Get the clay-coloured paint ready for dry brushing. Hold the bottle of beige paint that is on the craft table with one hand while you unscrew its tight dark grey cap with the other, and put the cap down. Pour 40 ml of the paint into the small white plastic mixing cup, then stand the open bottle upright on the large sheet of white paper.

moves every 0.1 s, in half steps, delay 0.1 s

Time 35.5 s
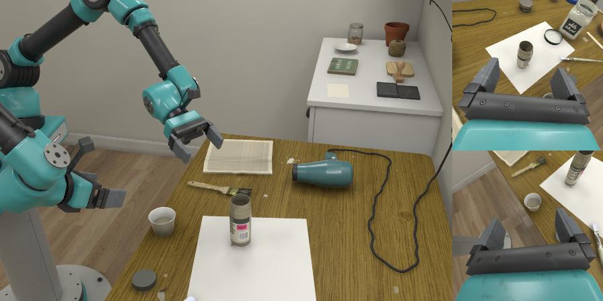C531 R432642446553553566578499438092 L484640483561541432426499433094

hold
hold
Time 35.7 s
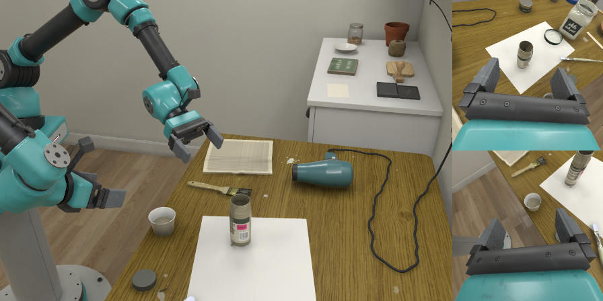C531 R432642446553553566578499438092 L484640483561541432426499433094

hold
hold
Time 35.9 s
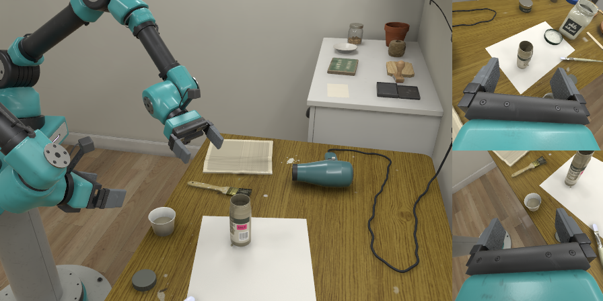C531 R432642446553553566578499438092 L484640483561541432426499433094

hold
hold
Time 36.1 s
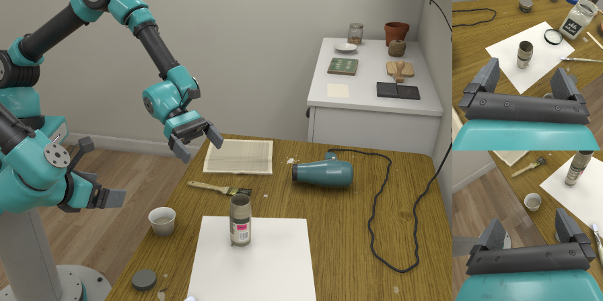C531 R432642446553553566578499438092 L484640483561541432426499433094

hold
hold
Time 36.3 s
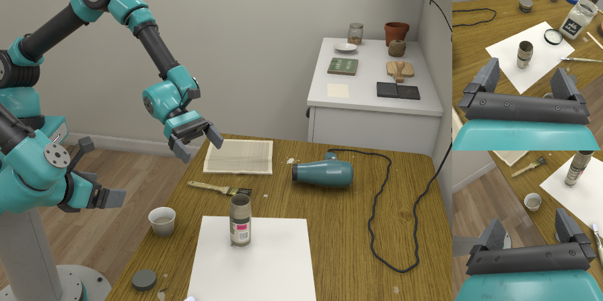C531 R432642446553553566578499438092 L484640483561541432426499433094

hold
hold
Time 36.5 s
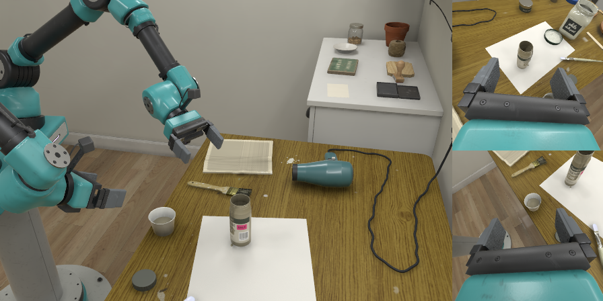C531 R432642446553553566578499438092 L484640483561541432426499433094

hold
hold
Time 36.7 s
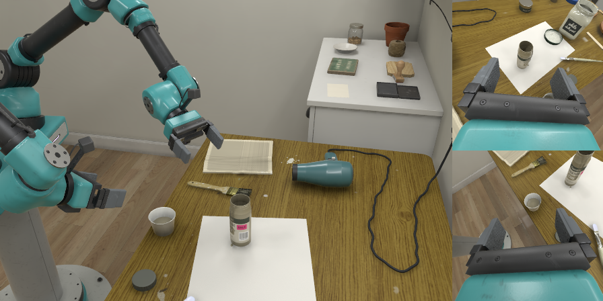C531 R432642446553553566578499438092 L484640483561541432426499433094

hold
hold
